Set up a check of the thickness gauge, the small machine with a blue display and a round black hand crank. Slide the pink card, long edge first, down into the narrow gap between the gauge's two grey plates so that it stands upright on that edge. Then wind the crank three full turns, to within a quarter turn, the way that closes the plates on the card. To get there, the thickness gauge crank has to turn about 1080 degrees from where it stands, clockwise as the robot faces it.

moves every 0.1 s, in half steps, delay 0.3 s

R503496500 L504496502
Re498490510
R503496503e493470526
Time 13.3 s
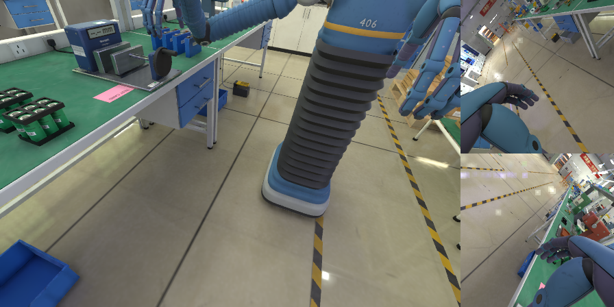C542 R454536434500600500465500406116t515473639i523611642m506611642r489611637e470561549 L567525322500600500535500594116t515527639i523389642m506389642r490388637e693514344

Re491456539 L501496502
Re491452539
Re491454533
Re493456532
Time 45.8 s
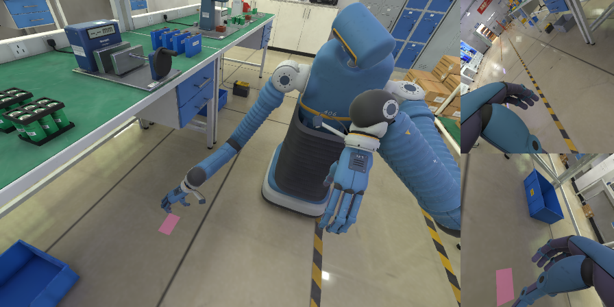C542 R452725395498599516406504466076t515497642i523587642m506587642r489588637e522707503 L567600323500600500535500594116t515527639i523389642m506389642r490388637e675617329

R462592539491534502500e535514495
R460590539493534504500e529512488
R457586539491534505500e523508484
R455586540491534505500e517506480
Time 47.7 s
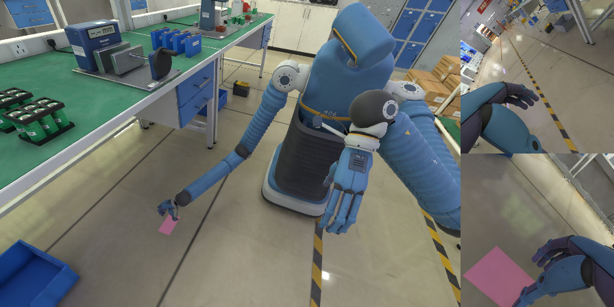C542 R430780415500600500406500534076t515497642i523587642m506587642r489588637e537713498 L567600322500600500535500594116t515527639i523389642m506389642r490388637e675617329

R506512501500500503500
R512530498501502507500
R512534498
R509524498501500504500
R503514500
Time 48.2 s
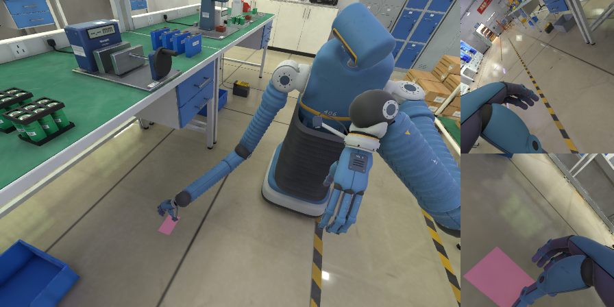C542 R430781415499600500406499534076t515497642i523587642m506587642r489588637e537713497 L567600322500600500535500594116t515527639i523389642m506389642r490388637e675617329

R502510499
hold
R500498500
Rt500499500
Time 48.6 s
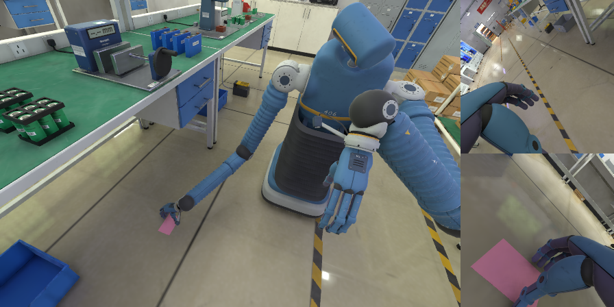C542 R432788415496600501406496534076t515497642i523587642m506587642r489588637e539714496 L567600322500600500535500594116t515527639i523389642m506389642r490388637e675617329

hold
Rt500499500
R497498503
R494498502
R493498504
R493496504
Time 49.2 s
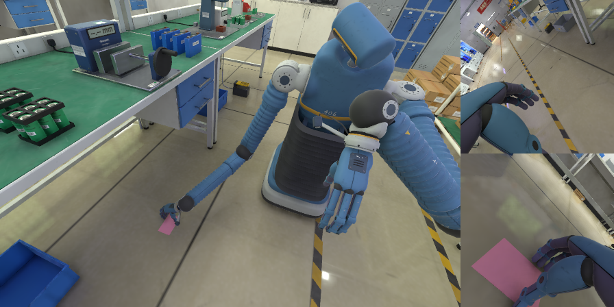C542 R431789415496600501406496534076t515496642i523587642m506587642r489588637e539713496 L567600322500600500535500594116t515527639i523389642m506389642r490388637e675617329

R493496504
R491496502t500503501
Rt500504501
Rt500505501
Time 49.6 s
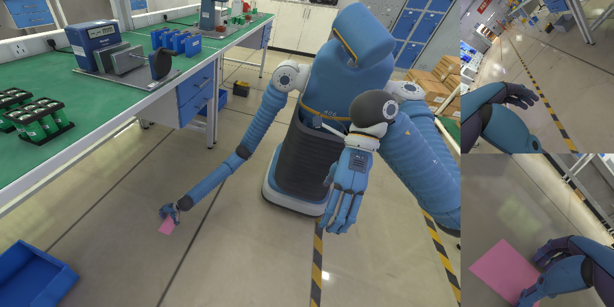C542 R430789415496600501406496534080t515493641i523587642m506587642r489588637e538713496 L567600322500600500535500594116t515527639i523389642m506389642r490388637e675617329

hold
Rt501505501
hold
hold
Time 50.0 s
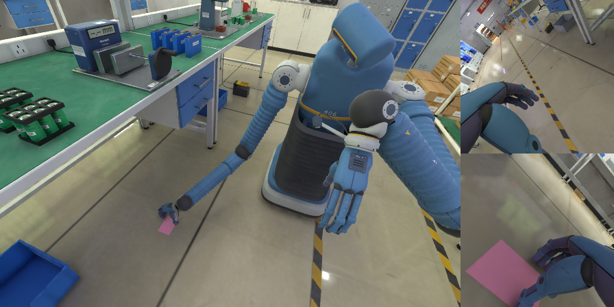C542 R429789416496600501406496534079t515494641i523587642m506587642r489588637e537713496 L567600322500600500535500594116t515527639i523389642m506389642r490388637e675617329

R498492501
R498486501
hold
R500492500t500499500
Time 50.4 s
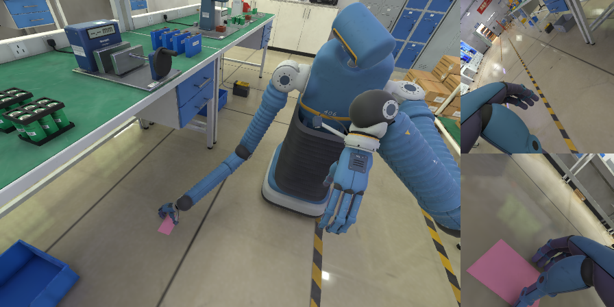C542 R429789416496600501406496534076t515496642i523587642m506587642r489588637e537713496 L567600322500600500535500594116t515527639i523389642m506389642r490388637e675617329

R498496501t499497499
R498498501
R500500500
R502502499
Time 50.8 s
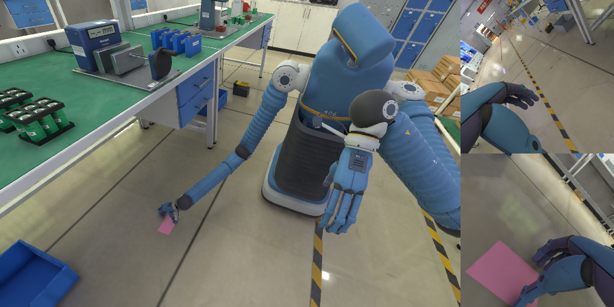C542 R429788416496600501406496534074t516499642i523587642m506587642r489588637e537713496 L567600322500600500535500594116t515527639i523389642m506389642r490388637e675617329

R500502500
R500502500
hold
hold
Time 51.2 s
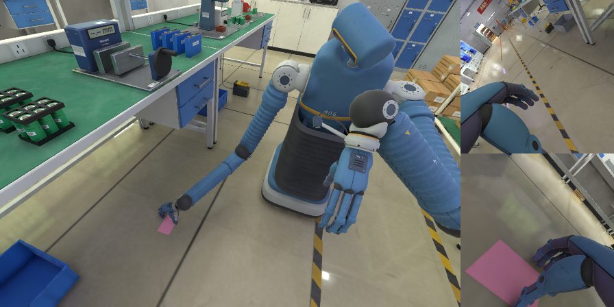C542 R429789416496600501406496534075t515497642i523587642m506587642r489588637e537713496 L567600322500600500535500594116t515527639i523389642m506389642r490388637e675617329

R504500499501500502500t501499500
R509500498
R512500498t501498500
R512500498
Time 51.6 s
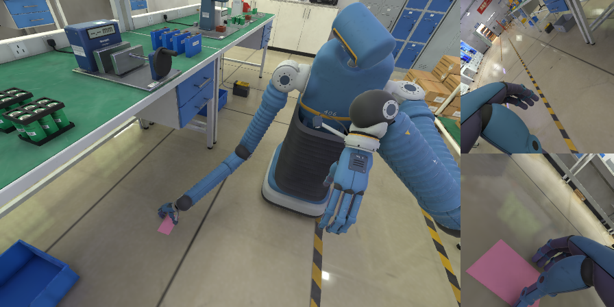C542 R429789416496600501406496534076t514496642i523587642m506587642r489588637e537713496 L567600322500600500535500594116t515527639i523389642m506389642r490388637e675617329

R512502495t501496499
R512502495t501494498
R510502497
Rt501491497
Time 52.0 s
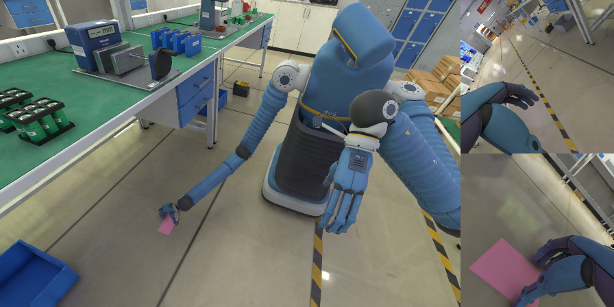C542 R430789415496600501406496534072t515500643i523587642m506587642r489588637e538713496 L567600323500600500535500594116t515527639i523389642m506389642r490388637e675617329

hold
Rt500491497
R504500499t500496499i500498500m500498500r500498500
R504494499t500498499
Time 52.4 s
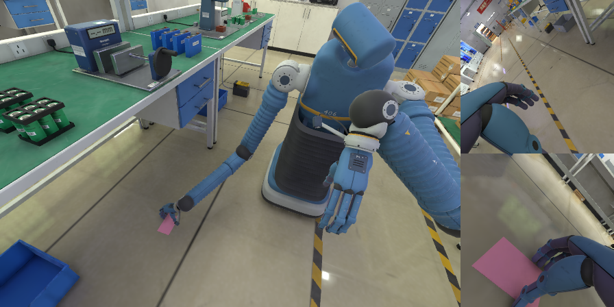C542 R431789415496600501406496534074t515498643i523587642m506587642r489588637e539713496 L567600322500600500535500594116t515527639i523389642m506389642r490388637e675617329

R503490500
R497488500497498500500
R490488498492496496500
R486492496491496495500t499500500
R486496496491496495500
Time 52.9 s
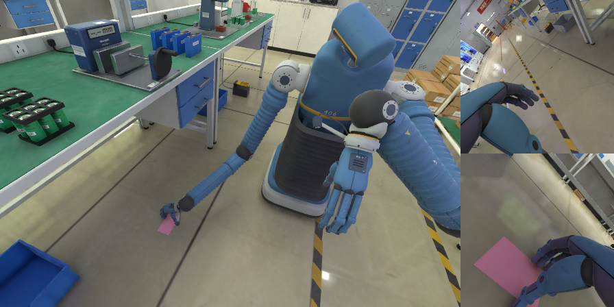C542 R431788415496600502406496534073t515497642i523586642m506586642r489586637e539714496 L567600322500600500535500594116t515527639i523389642m506389642r490388637e675617329

R493504498
R497510500
R502512499
R503512500m500500501
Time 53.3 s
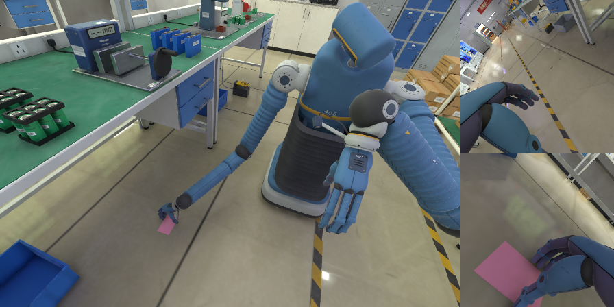C542 R429788414499600496405501532073t515497642i523585642m506586642r489586637e537713497 L567600322500600500535500594116t515527639i523389642m506389642r490388637e675617329

R503516500499500498500
R503520500t501500500i500501501m500501502
R504522502i500502501m500502502
Rm501503503e492500499
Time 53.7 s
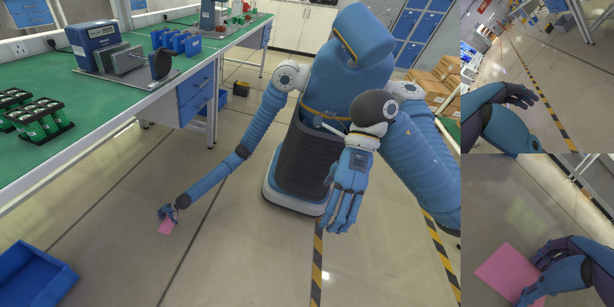C542 R428789414498600495405500531072t514497642i523584642m506584641r489586637e537713496 L567600323500600500535500594116t515527639i523389642m506389642r490388637e675617329

Rt501502500i500504501m501504503
hold
R506520501i500499502m501501503r500498500
R506520501499500496500t501505501i500498501m500498502r500495500
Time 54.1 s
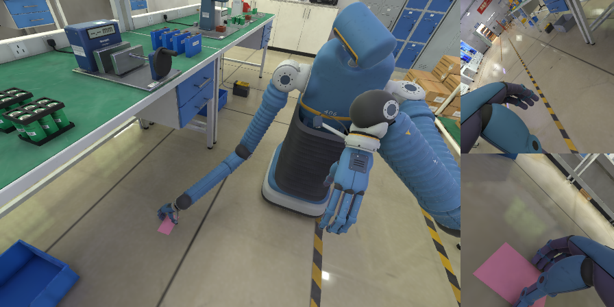C542 R428789414497600495405499531072t514496642i523583641m505583640r489586637e537713497 L567600323500600500535500594116t515527639i523389642m506389642r490388637e675617329

R506520501499500498500i500497501r500496500
Rt500505501m500498501
hold
hold
hold
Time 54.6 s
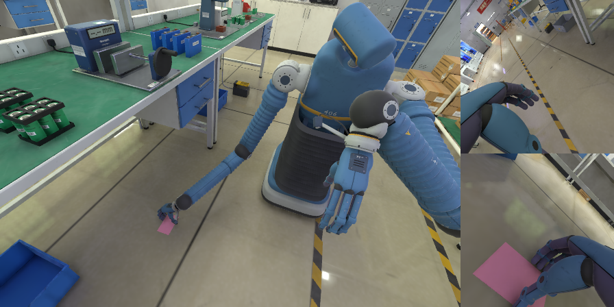C542 R428789414496600495405498532071t514497642i523582642m506582641r489582637e537713497 L567600322500600500535500594116t515527639i523389642m506389642r490388637e675617329

Rm501500501
Rt501515503i500492499m501497500
Rt501526504i499486498m500494500
Rt501529504i499484498m500493500
R506518501t501529504i499485498m500492500
R507516502t502522504i500490499r500495500
R505514503t502517503i500492499m500496500
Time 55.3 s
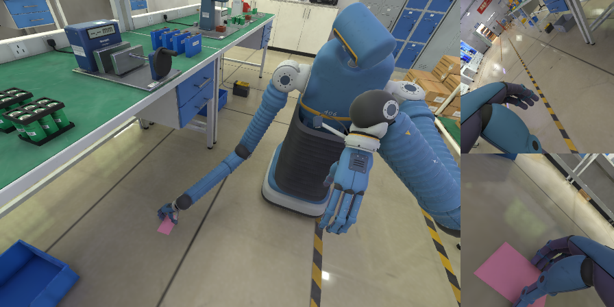C542 R428789413497600495405499532066t514499642i522577641m505583640r489582637e537713497 L567600322500600500535500594116t515527639i523389642m506389642r490388637e675617329

R506510501t502510503i500495500m500497501
R506508501t501506502i500497500m500498501
R506506501t501503501i500499500m500499501r500499500
R504504502t501502501i500499500
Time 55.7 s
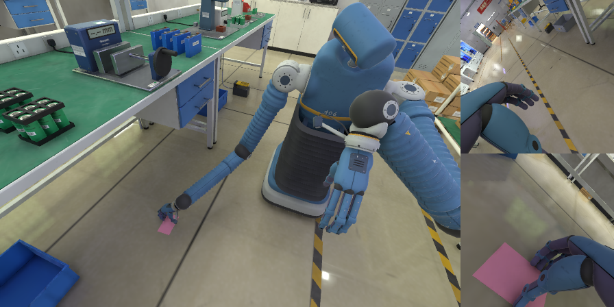C542 R428789413498600495405500532061t514503643i523578642m506581641r489577637e537713497 L567600322500600500535500594116t515527639i523389642m506389642r490388637e675617329

R504500502
R504498502i500499500
R504496502t501502500
R503492500t501504501i500498500
R501488502i500497500
R501486502t500504501m500498500r500505500
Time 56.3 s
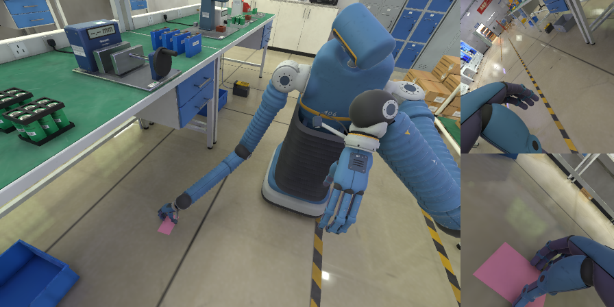C542 R429789413498600495405500531062t514503644i523579642m506581642r490576637e537713497 L567600322500600500535500594116t515527639i523389642m506389642r490388637e675617328

R501484502t500496498i500503500m500501500
R500482500
R500480500
R501484502t500499500
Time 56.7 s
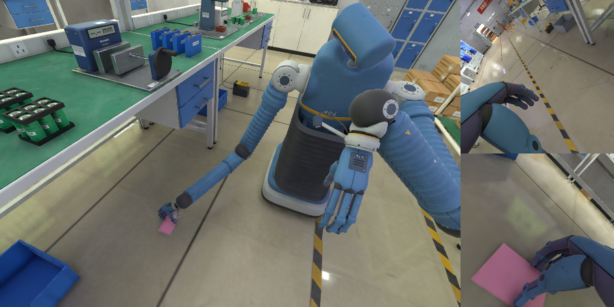C542 R429787413498600495405500531056t515507645i523576642m506580642r490577637e537713498 L567600322500600500535500594116t515527639i523389642m506389642r490388637e675617328

R501488502
R501492502
hold
hold
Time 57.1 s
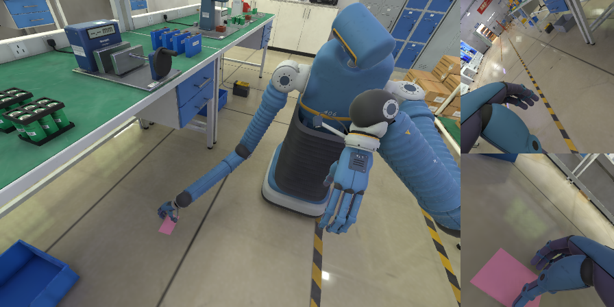C542 R429784413498600495405500531062t515503643i523580642m506581642r489581637e537713498 L567600323500600500535500594116t515527639i523389642m506389642r490388637e675617328

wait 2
R498502504508494504500t500498499i500502500m500502500r500502500
R497508505514490507500t500495499i500506500m500505500r500506500
R498512504511492507500t500494499i500507500m500506500r500506500
R500514503
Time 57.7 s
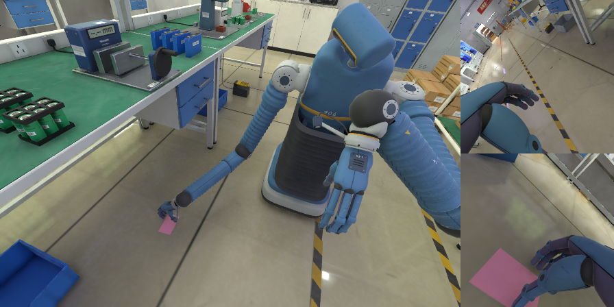C542 R429783413498600495405500531063t515502643i523580642m506581642r489581637e537713498 L567600322500600500535500594116t515527639i523389642m506389642r490388637e675617328

R500510503r500502500
R500506500
hold
hold
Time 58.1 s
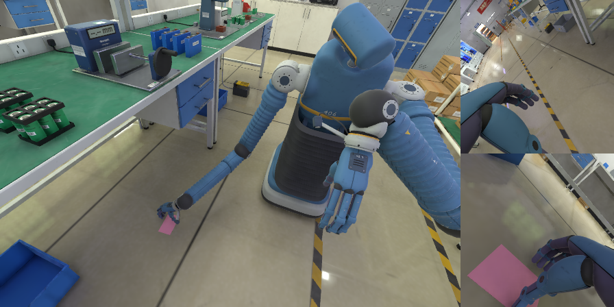C542 R428787415495600501404494526075t515497642i523587642m506586642r489587637e536713499 L567600322500600500535500594116t515527639i523389642m506389642r490388637e675617328

hold
R501500502
R501502502
R500502500
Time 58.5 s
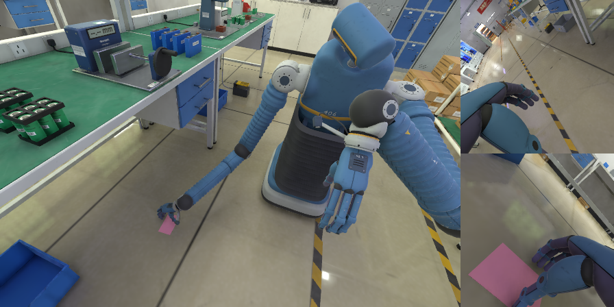C542 R428788414494600501404494526076t515496642i523587642m506587642r489588637e536713498 L567600322500600500535500594116t515527639i523389642m506389642r490388637e675617328

R500500500
R501500502
R503500500
R507500499
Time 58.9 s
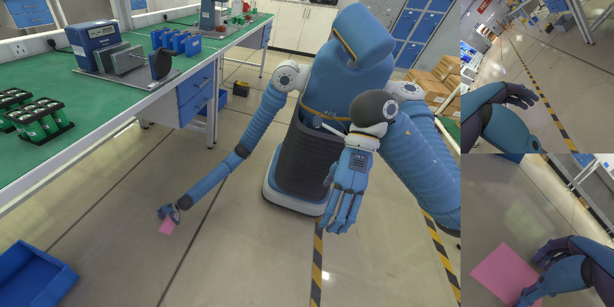C542 R428789414495600501404495526076t515496642i523587642m506587642r489588637e536713498 L567600322500600500535500594116t515527639i523389642m506389642r490388637e675617328

hold
R507498499
R509500498
R507500499
Rt500497499
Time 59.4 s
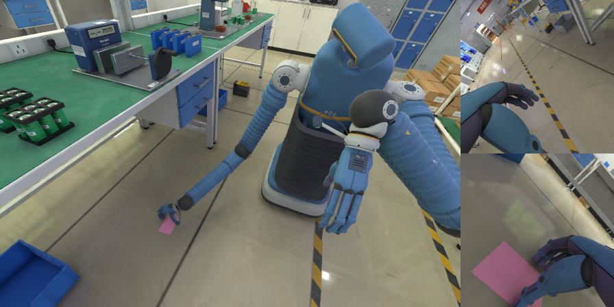C542 R429789414495600501404495526075t515497642i523587642m506587642r489588637e537713498 L567600322500600500535500594116t515527639i523389642m506389642r490388637e675617329

Rt500496499
hold
R503498500t500495498
R500494500
R497490503t500495498
R493488504
R491492502t500498499
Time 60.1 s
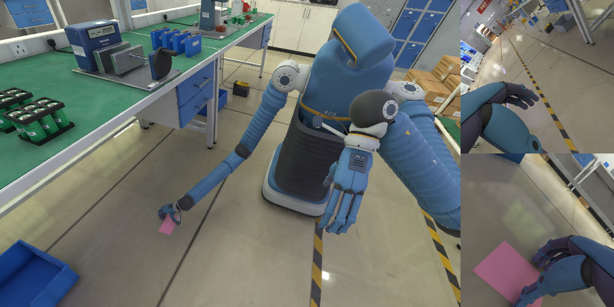C542 R430789414495600501404495526074t515498642i523587642m506587642r489588637e537713498 L567600322500600500535500594116t515527639i523389642m506389642r490388637e675617329

R493496501t500499500
R497500500t500501500
R500502500t500501500
R501504502t500501500
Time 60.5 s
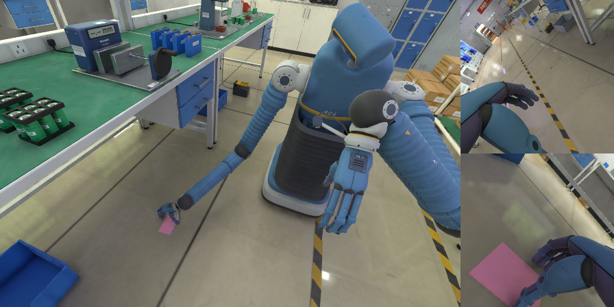C542 R428788415495600501404494526076t515496642i523587642m506587642r489588637e536713498 L567600322500600500535500594116t515527639i523389642m506389642r490388637e675617328

R501502502
R503500500
R504500499
hold
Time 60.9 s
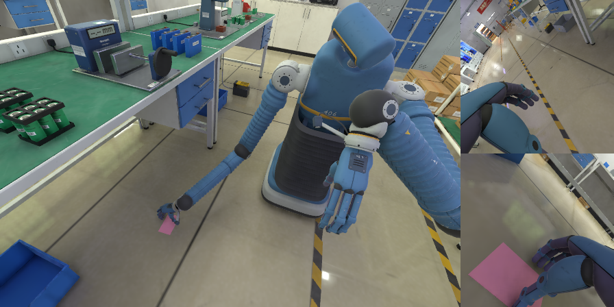C542 R428789414495600501404495526076t515496642i523587642m506587642r489588637e536713498 L567600323500600500535500594116t515527639i523389642m506389642r490388637e675617329

R503500500t500499500
hold
hold
R504500502
R506500501t500499500
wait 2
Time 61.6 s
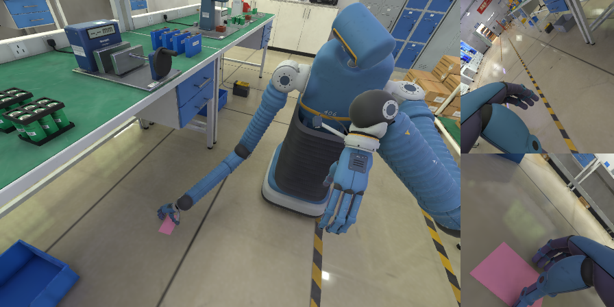C542 R428789414495600501404495526076t515496642i523587642m506587642r489588637e536713498 L567600322500600500535500594116t515527639i523389642m506389642r490388637e675617329

hold
Rt500498499
R504500499
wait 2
Rt500497499
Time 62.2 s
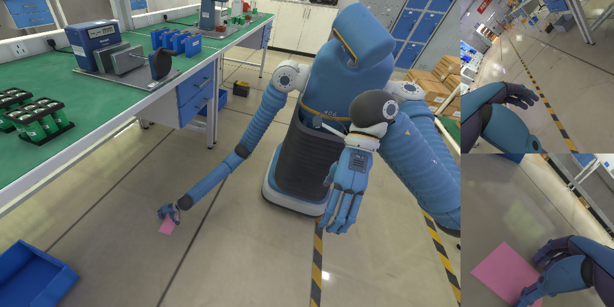C542 R429789414495600501404495526075t515496642i523587642m506587642r489588637e537713498 L567600322500600500535500594116t515527639i523389642m506389642r490388637e675617329

hold
hold
R506500501t500496499
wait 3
R504500499t500495499
R507500499
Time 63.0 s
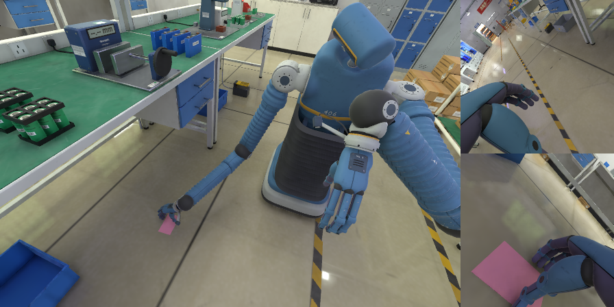C542 R429789414495600501404495526075t515497642i523587642m506587642r489588637e537713498 L567600322500600500535500594116t515527639i523389642m506389642r490388637e675617329

hold
Rt501495498
R503500500
hold
R503498500
R503492500t500497499
R503488500
R501490502493500498500t500499499
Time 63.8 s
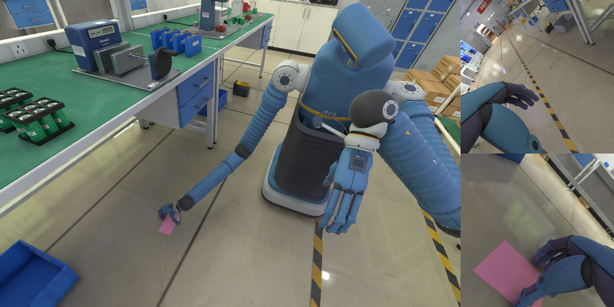C542 R430789414495600501404495526077t515495642i523587642m506587642r489588637e537713498 L567600322500600500535500594116t515527639i523389642m506389642r490388637e675617328

R500496503487500497500t500502500
R500502503
R500504500t499501500
R499504498e492496499
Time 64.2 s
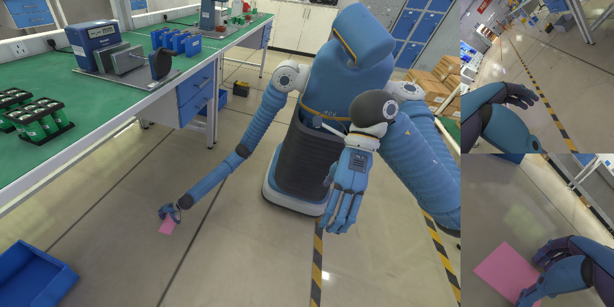C542 R430788414496600498404496526078t515494641i523587642m506587642r489588637e538713499 L567600322500600500535500594116t515527639i523389642m506389642r490388637e675617328

R500502500
R501502502
hold
Rt500501500i500499500r500498500
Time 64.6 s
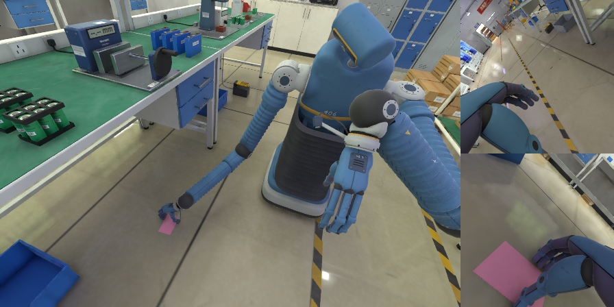C542 R430789414496600496404497527076t515496642i523587642m506587642r489588637e538713500 L567600323500600500535500594116t515527639i523389642m506389642r490388637e675617329

Rt500507502i500496500m500498500
R501502502500500500500t500513503i500492499m500496500
Rt500517504i500491499m500495500
Rt501517504i500493500m500493500r500498500
Rt501517503i500495500m500493500
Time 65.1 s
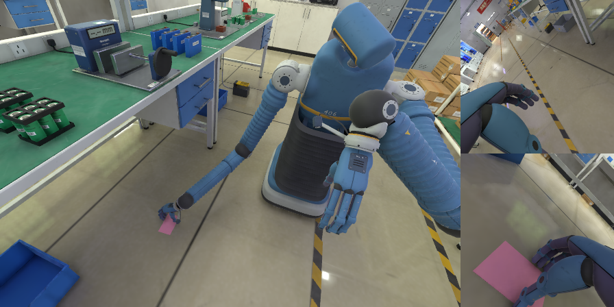C542 R430789414496600496404497527074t515496642i523585642m506587641r489586637e537713500 L567600322500600500535500594116t515527639i523389642m506389642r490388637e675617329

Rt501518503i500496500m500494500r500496500
Rr500493500
Rt501511502i499500500r500492500
Rt500507501i500503500m500497500
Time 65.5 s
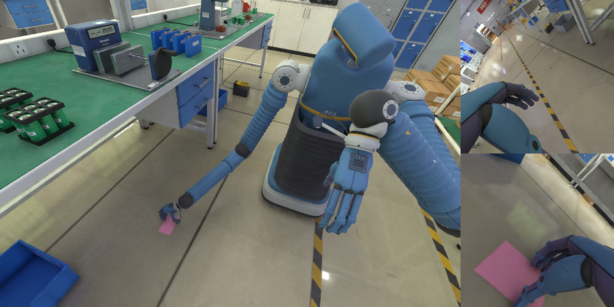C542 R430789414497600495404498526063t515501643i523576642m506582641r489584637e537713500 L567600322500600500535500594116t515527639i523389642m506389642r490388637e675617329

hold
hold
hold
hold
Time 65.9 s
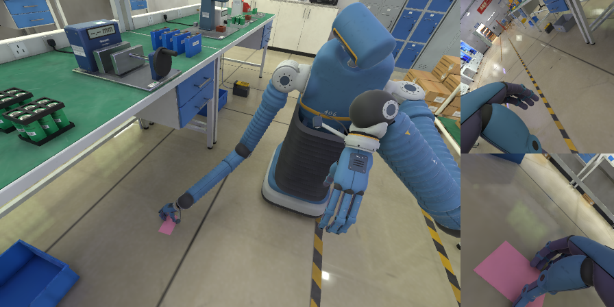C542 R430789414497600495404498526062t515502643i522576641m506582642r490576637e537713500 L567600322500600500535500594116t515527639i523389642m506389642r490388637e675617329

R500502503500500503500
R500500503501500504500
R500500503502500506500
R501498502502500509500
R501498502503500510500
R501498502505500512500t500509502i500499500
